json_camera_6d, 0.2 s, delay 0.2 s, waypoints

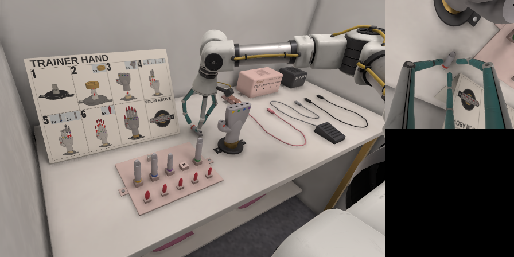R 14 -16 885, -16 74 65, -82 27 -51, 39, tips 0 -26 199, 22 13 199, -23 13 199. Camera 525, 8 -82 -56
{"arm": {"position": [0.014, -0.016, 0.885], "rotation": [0.556, 0.611, -0.563, -0.815, 0.270, -0.513], "gripper": 0.039, "thumb": [0.000, -0.026, 0.199], "index": [0.022, 0.013, 0.199], "middle": [-0.023, 0.013, 0.199]}}

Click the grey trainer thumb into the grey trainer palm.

{"arm": {"position": [0.010, 0.004, 0.901], "rotation": [0.553, 0.614, -0.564, -0.818, 0.268, -0.509], "gripper": 0.030, "thumb": [0.000, -0.020, 0.199], "index": [0.019, 0.011, 0.199], "middle": [-0.018, 0.010, 0.199]}}
